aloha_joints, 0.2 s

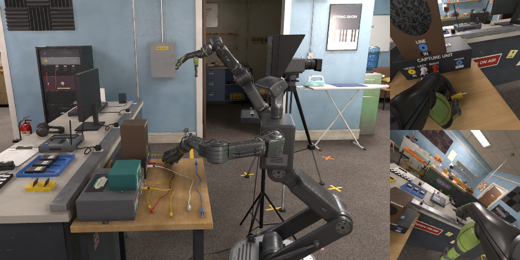R joints 146 9 -90 48 -90 89 -142, 519 -66 1343, 34 0 -94, 94 1 34, 96, tips 15 -12 123, 21 106 124, 4 106 125, -13 107 122, -28 104 102. L joints 95 44 -99 105 53 -54 104, 578 112 856, 16 -49 -86, -95 -32 0, 0, tips 18 -36 106, 18 -57 108, 7 -43 67, -10 -40 59, -21 -40 54. Torso joints 271. Base. Camera 111 1772 1516, 19 -95 -26, -98 -19 -1
[1.657, 0.776, -1.720, 1.833, 0.931, -0.946, 1.812, 0.00, 0.018, -0.036, 0.106, 0.018, -0.057, 0.108, 0.007, -0.043, 0.067, -0.010, -0.040, 0.059, -0.021, -0.040, 0.054, 2.549, 0.162, -1.572, 0.836, -1.579, 1.552, -2.470, 1.00, 0.015, -0.012, 0.123, 0.021, 0.106, 0.124, 0.004, 0.106, 0.125, -0.013, 0.107, 0.122, -0.028, 0.104, 0.102, 0.271, 0.000, 0.000, 0.000]

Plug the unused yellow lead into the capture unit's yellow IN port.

[1.696, 0.761, -1.684, 1.855, 0.951, -1.083, 1.931, 0.00, 0.019, -0.050, 0.098, 0.021, -0.042, 0.099, 0.007, -0.043, 0.064, -0.010, -0.041, 0.056, -0.021, -0.041, 0.052, 2.549, 0.162, -1.572, 0.837, -1.579, 1.552, -2.470, 1.00, 0.015, -0.012, 0.123, 0.021, 0.106, 0.124, 0.004, 0.106, 0.125, -0.013, 0.107, 0.122, -0.028, 0.104, 0.102, 0.271, 0.000, 0.000, 0.000]
